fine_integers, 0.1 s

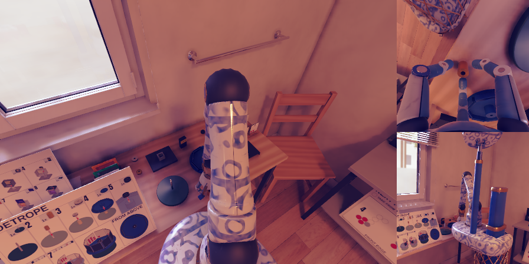R 325 -121 756, -1 0 -100, 100 8 -1, 41, tips 0 -29 147, 25 14 147, -25 14 147. Base. Head -29 46. Camera 10 112 1549, 61 -34 -72, -49 -87 0
32450,-12133,75616,-21210,-23075,65,4144,0,-2924,14667,2471,1413,14664,-2470,1414,14665,0,0,0,-5092,8030

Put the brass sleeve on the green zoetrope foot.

32456,-12134,75395,-21260,-23063,63,4161,0,-2951,14719,2499,1440,14675,-2498,1439,14675,-1,1,0,-5089,8031
